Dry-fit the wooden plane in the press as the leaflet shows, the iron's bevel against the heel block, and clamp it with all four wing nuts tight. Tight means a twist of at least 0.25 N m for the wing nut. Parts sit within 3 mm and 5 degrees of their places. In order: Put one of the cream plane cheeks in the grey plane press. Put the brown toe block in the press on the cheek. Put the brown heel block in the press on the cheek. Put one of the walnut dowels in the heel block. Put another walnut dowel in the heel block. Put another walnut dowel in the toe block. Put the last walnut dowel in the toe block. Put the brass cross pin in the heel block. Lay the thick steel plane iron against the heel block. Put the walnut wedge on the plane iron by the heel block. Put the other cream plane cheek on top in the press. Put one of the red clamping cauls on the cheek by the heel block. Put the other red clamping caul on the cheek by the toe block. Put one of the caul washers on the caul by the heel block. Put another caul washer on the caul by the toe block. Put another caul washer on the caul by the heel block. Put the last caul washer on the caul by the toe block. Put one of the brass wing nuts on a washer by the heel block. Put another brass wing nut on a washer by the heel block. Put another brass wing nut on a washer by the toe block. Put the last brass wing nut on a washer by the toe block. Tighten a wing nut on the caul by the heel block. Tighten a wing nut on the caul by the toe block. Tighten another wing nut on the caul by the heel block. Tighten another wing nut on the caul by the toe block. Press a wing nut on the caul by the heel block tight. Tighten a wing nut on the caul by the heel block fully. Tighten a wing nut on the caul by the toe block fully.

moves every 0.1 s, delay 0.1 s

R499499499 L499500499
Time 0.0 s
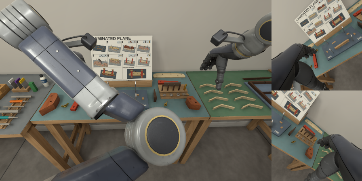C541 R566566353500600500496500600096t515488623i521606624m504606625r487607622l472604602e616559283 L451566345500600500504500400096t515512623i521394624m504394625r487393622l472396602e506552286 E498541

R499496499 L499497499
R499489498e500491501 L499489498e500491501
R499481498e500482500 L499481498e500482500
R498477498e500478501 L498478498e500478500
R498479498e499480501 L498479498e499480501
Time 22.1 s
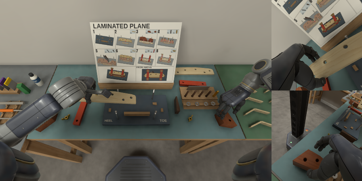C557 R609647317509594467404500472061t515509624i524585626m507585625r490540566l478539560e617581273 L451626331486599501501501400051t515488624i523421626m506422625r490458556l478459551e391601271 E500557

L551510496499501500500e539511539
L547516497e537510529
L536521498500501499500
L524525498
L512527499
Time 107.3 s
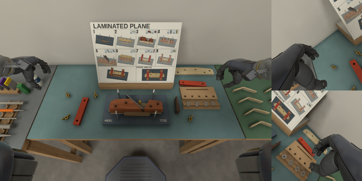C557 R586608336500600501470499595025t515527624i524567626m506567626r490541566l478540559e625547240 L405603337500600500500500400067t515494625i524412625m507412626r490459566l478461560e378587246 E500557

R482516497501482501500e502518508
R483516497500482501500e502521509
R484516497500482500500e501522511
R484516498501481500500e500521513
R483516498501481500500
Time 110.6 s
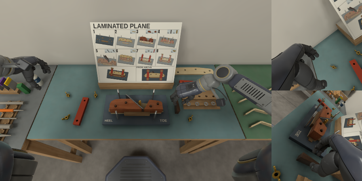C557 R554647333496600500400496504025t515527624i524567626m506567626r490541566l478540559e618580270 L405603337500600500500500400067t515494625i524412625m507412626r490459566l478461560e378587245 E500557

R501513500
R500507499
R500502499
hold
hold
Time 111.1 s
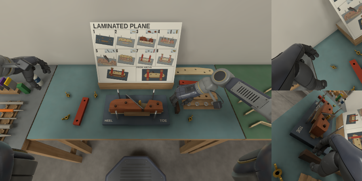C557 R554652333496600500400496506025t515527624i524567626m506567626r490541566l478540559e617583270 L405603337500600500500500400067t515494625i524412625m507412626r490459566l478461560e378587245 E500557

R500500499t500504500i500495500m500495500
R500501499m500494500
Rt500504501i500494500m500494500
Rt500504500i500494499m500494499
Rt500504500i500494500m500494500
Rt500506500i500495500m500494500
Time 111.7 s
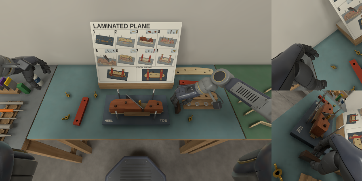C557 R554652333496600500400496506012t515532625i524559625m506559625r490541566l478540559e617584270 L405603337500600500500500400067t515494625i524412625m507412626r490459566l478461560e378587245 E500557

Rt500501500i500501500m500497500
Rt501505498i499499499m500499498
Rt501510496i499497498m499497497r500500498l501500498
R500498499t501513496i499494498m499496497r500500497
R500489499t501511497m499495498l501501497e503492501
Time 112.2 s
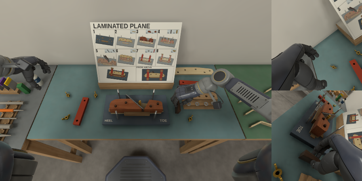C557 R554652333496600500400496506009t515534624i524559625m506557625r490541564l479540558e617583270 L405603337500600500500500400067t515494625i524412625m507412626r490459566l478461560e378587245 E500557

R499478498501501500500r500500497e506486499
R496469496501505500500t501510497r500500497l500500498
R492464494500510500500l500500498
R488466493500514500500r500500497l500500498
R484473491500517500500e508480491
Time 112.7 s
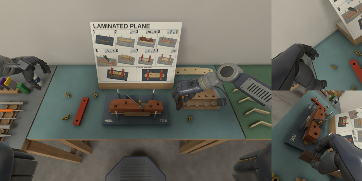C557 R552638332497600501401497516009t515534624i524558625m506557625r491540561l479540555e620577267 L405603337500600500500500400067t515494625i524412625m507412626r490459566l478461560e378587245 E500557

R483479492500519500500r499501497l500501498
R484484492500519500500
R484487493500519501500
R483489494500519501500t500510497r500501498l500501498
R483491494500519500500
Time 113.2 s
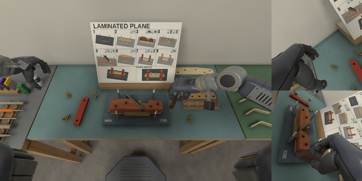C557 R542628328497600502413497550008t515534624i524558625m506557625r490541557l478541553e624567264 L405603337500600500500500400067t515494625i524412625m507412626r490459566l478461560e378587246 E500557

R483493495500519500500
R483494496500519501500
R483494497500519501500
R483495498500519500500
R484495499500519500500
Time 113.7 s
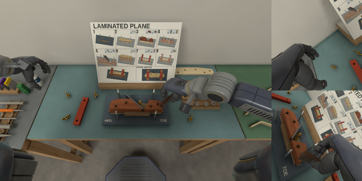C557 R533625326498600503436496577008t514534624i524558625m506557625r490542556l478542551e622569269 L405603337500600500500500400067t515494625i524412625m507412626r490459566l478461560e378587246 E500557

R484496499500519500500
R484497500500519500500
R483498501500519500500e475521533
R483498501500519500500e471517536
R484498502500519500500
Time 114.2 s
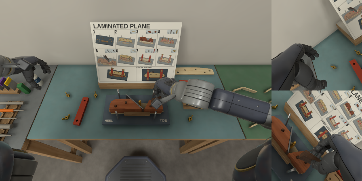C557 R524623327499600503467496594008t514534624i524558625m506557625r490542556l478542551e612583283 L405603337500600500500500400067t515494625i524412625m507412626r490459566l478461560e378587246 E500557

R484499503500519500500
R483500503500519499500
R483500503500518499500
R484500505500518500500
R484500506501519500500
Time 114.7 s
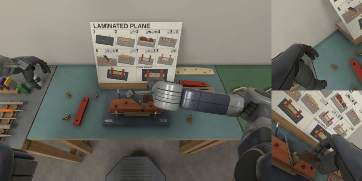C557 R514623329500600503503497600008t514534624i524558625m506557625r490542556l478542551e592591300 L405603337500600500500500400067t515494625i524412625m507412626r490459566l478461560e379587245 E500557

R484501506501519500500e461504519
R484501507500518500500
R485501508500518500500e466493518
R484502508500518500500e470473526
R484502510500518500500e471462527
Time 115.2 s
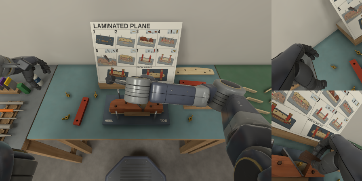C557 R505624333501600503538497593008t514534624i524558625m506557625r490542556l478542551e572593310 L405603337500600500500500400067t515494625i524412625m507412626r490459566l478461560e379587245 E500557

R485502511500519500500e470465521
R485502511500519500500e469473515
R485503511500518500500e470480510
R486504511500516500500e473486506
R488505509501514501500m500494497r500501500e477491503
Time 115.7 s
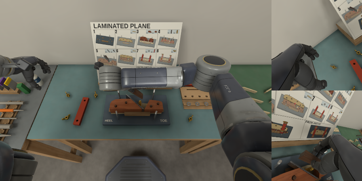C557 R496626340503600502567496574008t514534624i524558625m506557625r490542556l478542551e555576321 L405603337500600500500500400067t515494625i524412625m507412626r490459566l478461560e379587245 E500557

R493509506501509501500e485495501
R498511502500504500500e493494501
R501507500e497495501
hold
R501500499
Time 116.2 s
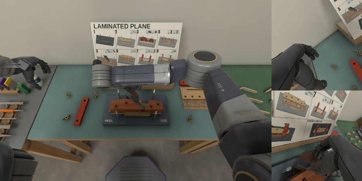C557 R493630343503600503576496565008t514534624i524558625m506557625r490543556l478542551e548573322 L405604337500600500500500400067t515494625i524412625m507412626r490459566l478461560e379587245 E500557

hold
hold
hold
R502500498
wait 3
R501501500498500503500e504498501
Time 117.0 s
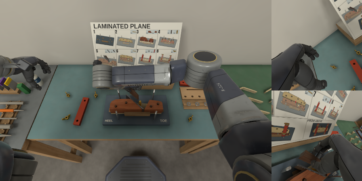C557 R494630343503600503575496565008t514534624i524558625m506557625r490543556l478542551e548573322 L405604337500600500500500400067t515494625i524412625m507412626r490459566l478461560e379587245 E500557

R501504501497500505500e507497501
R502508501e504496501
R501511499e500499500
R501513498e499504499
R501514496e499505499
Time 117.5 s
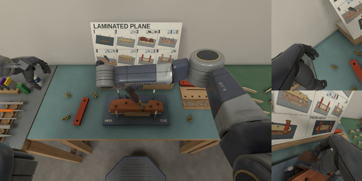C557 R493635343499600500576501566008t514534624i524558625m506557625r490543556l478542551e550572322 L405604337500600500500500400067t515494625i524412625m507412626r490459566l478461560e379587245 E500557

R503512493
R505509490
R507507489
R508505488
R508503489
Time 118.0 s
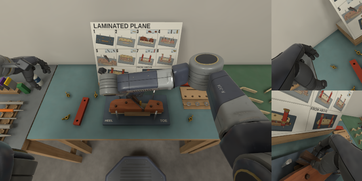C557 R495640339499600500576501566008t514534624i524558625m506557625r490543556l478542551e551575321 L405603337500600500500500400067t515494625i524412625m507412626r490459566l478461560e379587245 E500557

R507502491
R505502495
R502502497
hold
R501501499
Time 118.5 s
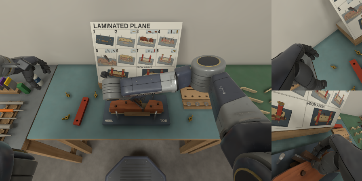C557 R498642336499600500576501566008t514534624i524558625m506557625r490543556l478542551e553577321 L405603337500600500500500400067t515494625i524412625m507412626r490459566l478461560e379587245 E500557

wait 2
R501500499t500505499i499497499m500497499
Rt499500500i500499500m500499500
R501499499t500498500i500502500m500502500
R501497499t500497500i500503500m500503500
R501492499t500496500i500504500m500504500e500493502
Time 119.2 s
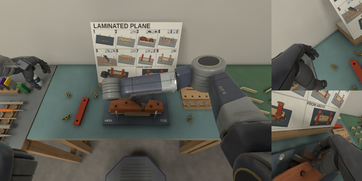C557 R498641336499600500576501565011t514533624i524559626m506558625r490543556l478542551e554577320 L405603337500600500500500400067t515494625i524412625m507412626r490459566l478461560e379587245 E500557

R501486499m500503500e499485504
R501480499t500499500i500503500m500504500r500500503l501498502e499477506
R503477499500499500500t501500500r500499504l500499503e501473506
R513478505500496500500r500498507l501498506e512469505
R523482511500494499500r500499504l500499503e524474502
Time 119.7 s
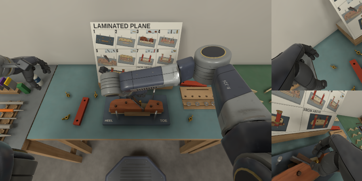C557 R498633336499600500575501566019t514530624i524564625m506563625r490542558l478541553e554568323 L405603337500600500500500400067t515494625i524412625m507412626r490459566l478461560e379587245 E500557

R526485512500494499500r500501504e527482499
R523487510500495499500r500500502l500499503
R514493505500497499500l501499503
Rr500499501
Rr500499501l500500502
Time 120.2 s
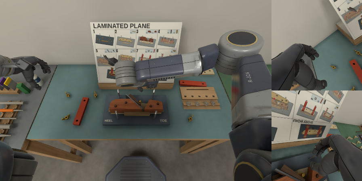C557 R509626342500600500569500573019t515530624i524564625m506564625r490541564l479539558e565558323 L405603337500600500500500400067t515494625i524412625m507412626r490459566l478461560e378587245 E500557

Rr500499501
R501499499r500500501
R500495500r500500501
R497492501
R489499504
